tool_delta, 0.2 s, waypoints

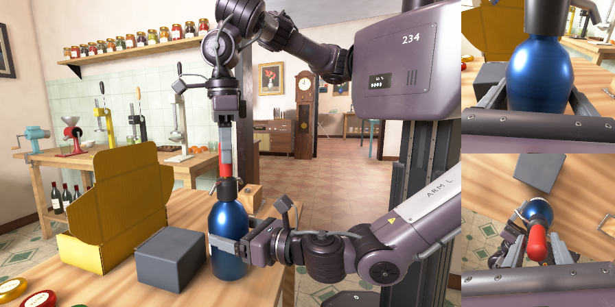R -15 96 481, 0 100 0, -11 0 99, 40. L -14 268 480, -79 9 61, 61 0 79, 90. Base. Camera 1126, -1 19 98, 100 4 0

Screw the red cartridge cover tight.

R500500500500500453500 L500500501500500501490 B500500500
